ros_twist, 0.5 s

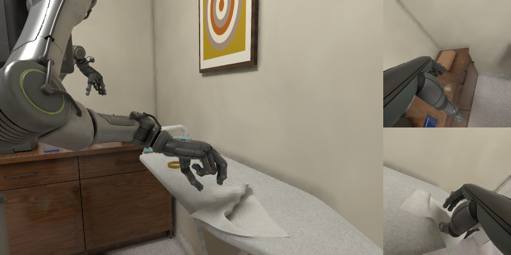R 174 -594 949, 16 -36 -92, 25 -89 39, 41, tips 18 26 148, 28 85 149, 8 85 149, -12 48 79, -25 46 71. L 729 265 1195, 0 0 -100, -100 0 0, 114, tips 18 13 147, 25 -124 148, 5 -124 149, -15 -125 145, -33 -123 122. Camera -483 -795 1205, 92 35 -15, 35 -93 -1

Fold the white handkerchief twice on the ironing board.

right_twist: {linear: {x: -0.091, y: 0.080, z: -0.018}, angular: {x: -0.61, y: -0.07, z: -0.23}}
right_gripper: {position: 0.041}
right_thumb: {thumb_x: 0.000, thumb_y: 0.000, thumb_z: 0.000}
right_index: {index_x: 0.000, index_y: 0.000, index_z: 0.000}
right_middle: {middle_x: 0.000, middle_y: 0.000, middle_z: 0.000}
right_ring: {ring_x: 0.000, ring_y: 0.000, ring_z: 0.000}
right_little: {little_x: 0.000, little_y: 0.000, little_z: 0.000}
left_twist: {linear: {x: 0.000, y: 0.002, z: -0.001}, angular: {x: 0.00, y: 0.00, z: 0.00}}
left_gripper: {position: 0.114}
left_thumb: {thumb_x: 0.000, thumb_y: 0.000, thumb_z: 0.000}
left_index: {index_x: 0.000, index_y: 0.000, index_z: 0.000}
left_middle: {middle_x: 0.000, middle_y: 0.000, middle_z: 0.000}
left_ring: {ring_x: 0.000, ring_y: 0.000, ring_z: 0.000}
left_little: {little_x: 0.000, little_y: 0.000, little_z: 0.000}
